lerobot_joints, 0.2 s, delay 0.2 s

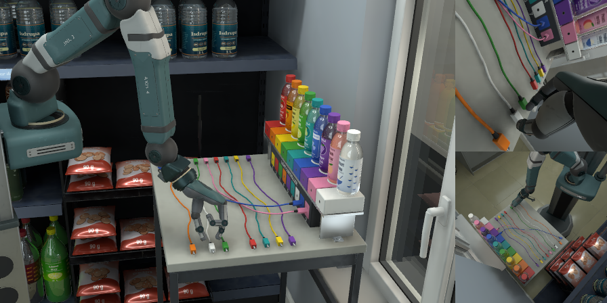R joints 48 45 130 -37 -39, 362 -352 38, -16 -39 -91, 95 -31 -3, 10, tips 16 29 125, 15 65 125, 6 44 74. Torso joints 733. Base. Camera -174 -1384 752, 45 80 -39, 87 -48 1
{"j1.pos": 48.1, "j2.pos": 45.5, "j3.pos": 129.7, "j4.pos": -37.1, "j5.pos": -38.8, "grip.pos": 11, "thumb_x.pos": 15.5, "thumb_y.pos": 28.8, "thumb_z.pos": 124.5, "index_x.pos": 15.5, "index_y.pos": 64.6, "index_z.pos": 125.2, "middle_x.pos": 6.4, "middle_y.pos": 43.6, "middle_z.pos": 74.0, "t1.pos": 732.5, "forward.pos": 0.0, "left.pos": 0.0, "turn_left.pos": 0.0}

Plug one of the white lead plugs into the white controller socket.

{"j1.pos": 48.1, "j2.pos": 49.7, "j3.pos": 127.8, "j4.pos": -39.5, "j5.pos": -38.8, "grip.pos": 11, "thumb_x.pos": 15.7, "thumb_y.pos": 28.9, "thumb_z.pos": 124.5, "index_x.pos": 15.3, "index_y.pos": 64.3, "index_z.pos": 125.1, "middle_x.pos": 6.3, "middle_y.pos": 43.7, "middle_z.pos": 73.8, "t1.pos": 732.6, "forward.pos": 0.0, "left.pos": 0.0, "turn_left.pos": 0.0}
